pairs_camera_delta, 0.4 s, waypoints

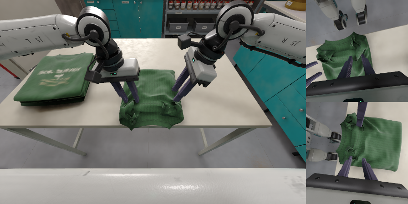R 92 -33 439, -30 54 78, -2 -83 56, 40. L -88 -12 446, 14 57 81, -99 3 15, 36. Base. Head 0 55. Camera 1224, 0 -57 -82

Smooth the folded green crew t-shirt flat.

R: position x=+1 y=-2 z=+2 rotation rx=+0.0 ry=-2.0 rz=+1.3 | L: position x=+0 y=+16 z=+20 rotation rx=-0.2 ry=-1.6 rz=-2.3 | base forward=+0 left=+0 turn_left=+0.0
